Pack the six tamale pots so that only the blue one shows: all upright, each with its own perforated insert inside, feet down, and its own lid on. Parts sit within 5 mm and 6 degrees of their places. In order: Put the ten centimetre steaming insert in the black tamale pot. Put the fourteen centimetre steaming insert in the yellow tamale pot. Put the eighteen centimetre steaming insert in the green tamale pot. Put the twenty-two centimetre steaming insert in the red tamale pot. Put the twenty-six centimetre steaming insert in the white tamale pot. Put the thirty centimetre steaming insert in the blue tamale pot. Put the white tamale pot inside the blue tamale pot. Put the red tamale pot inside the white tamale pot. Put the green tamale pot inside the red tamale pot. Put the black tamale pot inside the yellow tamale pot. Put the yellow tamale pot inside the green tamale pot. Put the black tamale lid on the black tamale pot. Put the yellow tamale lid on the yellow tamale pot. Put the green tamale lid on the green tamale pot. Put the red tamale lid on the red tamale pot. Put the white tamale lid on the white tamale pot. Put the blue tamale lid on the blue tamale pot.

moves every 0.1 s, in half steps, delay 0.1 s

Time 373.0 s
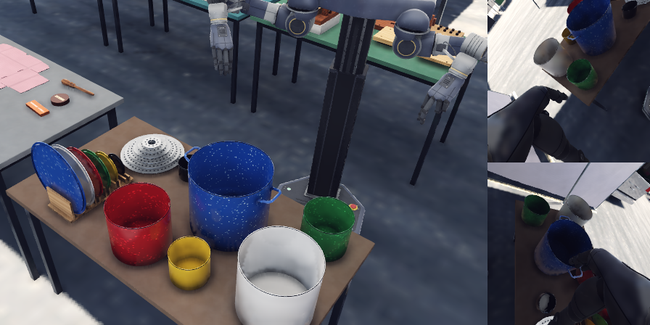C540 R493710640496599514525514404096t515488623i521606624m504606625r487607622l472604602e496686727 L668717582517598508583482552096t515512623i521391623m504387624r490459567l479461560e735687640

L429550564500508494500
L430552563502506493500e488496467
L430554563502506493500e483486458
L430554563502508493500e474482445
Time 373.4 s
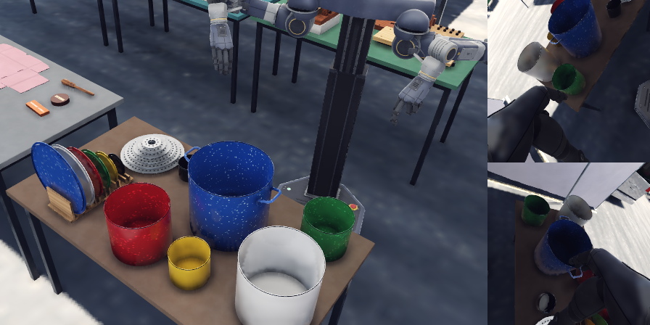C540 R493710640496599514525514404096t515488623i521606624m504606625r487607622l472604602e496686727 L653729596523597508585476548096t515512623i521391623m504387624r490459567l479461560e734686636

L430554563500508494500e463484434
L430552563500508494500e450488421
L430554563502508496500e431488411
L431554561503506494500
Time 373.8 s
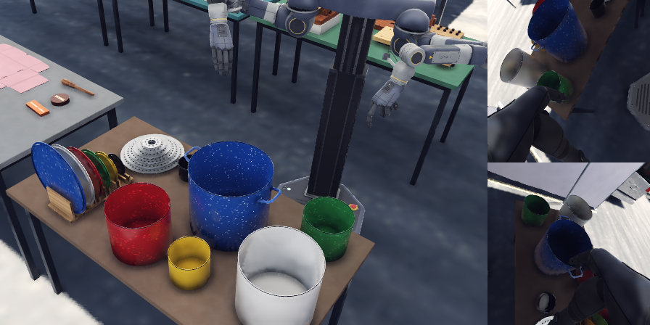C540 R493710640496599514525514404096t515488623i521606624m504606625r487607622l472604602e496686727 L637741609528596507586471542096t515512623i521391623m504387624r490459567l479461560e726682621

L431554561502506493500
L430556563500508494500
L430556563500508494500
L431556561500506494500
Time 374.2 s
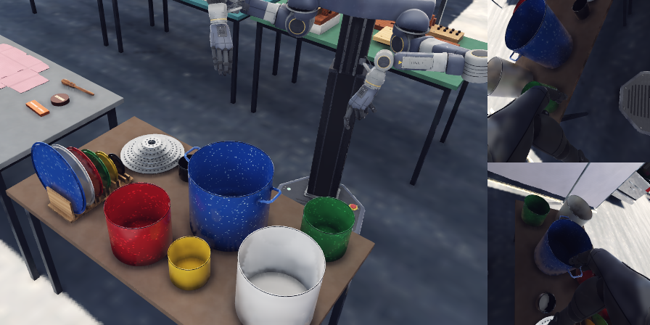C540 R493710640496599514525514404096t515488623i521606624m504606625r487607622l472604602e496686727 L622753622534594507587466537096t515512623i521391623m504387624r490459567l479461560e703682599

L431558561500506494500e350534451
L433558563502508496500
L433558563500508494500
R504498502 L434558561502508493500
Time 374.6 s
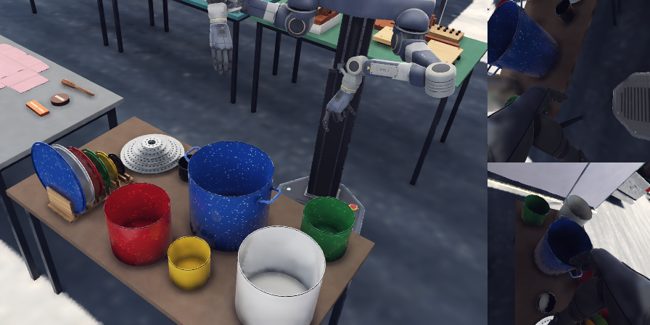C540 R492710640496599514525514404096t515488623i521606624m504606625r487607622l472604602e496686727 L606766635539592505587461532096t515512623i521391623m504387624r490459567l479461560e670690588

L434560561502508493500e381550516
L436560560502506496500e389548530
L436560560502506496500e398544538
L436562557502508496500e408544545
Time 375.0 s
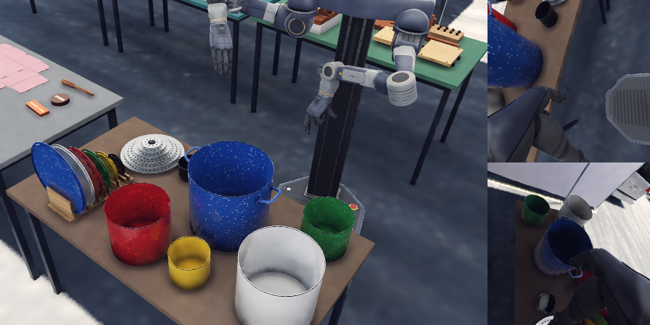C540 R492710640496599514525514404096t515488623i521606624m504606625r487607622l472604602e496686727 L592779648544590504586456527096t515512623i521391623m504387624r490459567l479461560e643702592

L439566557502508496500e415544552
L440566556502506496500
L442566552502506496500
L449566548500506497500
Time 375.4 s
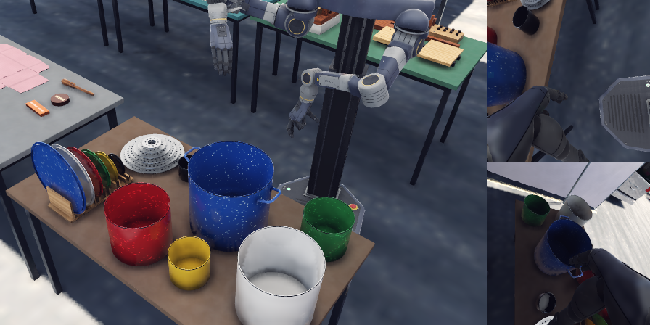C540 R492710640496599514525514404096t515488623i521606624m504606625r487607622l472604602e496686727 L578794660549587503585452522096t515512623i521391623m504387624r490459567l479461560e623711603

L463558534500504497500
L478546520e476522533
L493524510
L500506503
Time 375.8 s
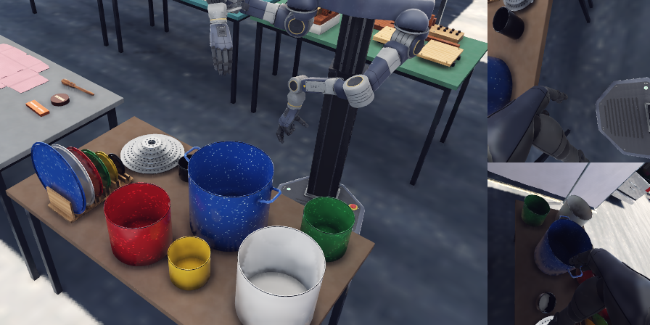C540 R492710640496599514525514404096t515488623i521606624m504606625r487607622l472604602e496686727 L570806667551586501584449520096t515512623i521391623m504387624r490459567l479461560e614719614

hold
L503498500
hold
B503498498
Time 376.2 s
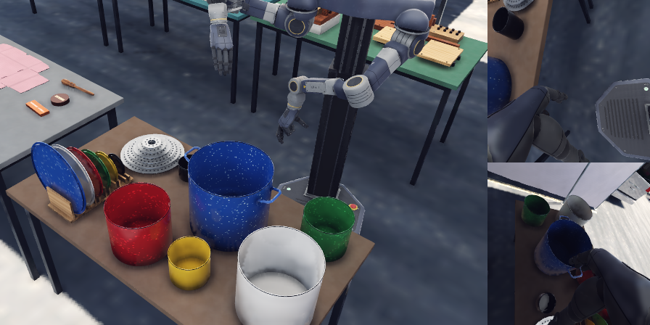C540 R493710640496599514525514404096t515488623i521606624m504606625r487607622l472604602e496686727 L570806667551586502584450520096t515512623i521391623m504387624r490459567l479461560e614720614

B509493494
B515488490
B521484486
B526480482
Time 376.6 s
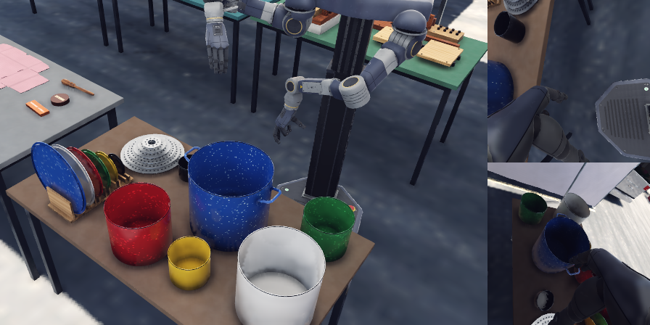C540 R487710640496599514523514404096t515488623i521606624m504606625r487607622l472604602e493686727 L565806665550586500585450518096t515512623i521391623m504387624r490459567l479461560e609720612

B532475478
B536471475
B540468472
B544465469
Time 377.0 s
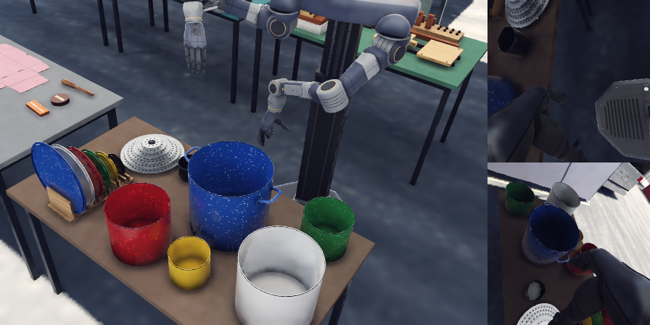C540 R467710640498599514516514402096t515488623i521606624m504606625r487607622l472604602e480686726 L547806659551586497586450512096t515512623i521391623m504387624r490459567l479461560e589720604

L501500501 B548461466
B550459464
B552458463
B554456462
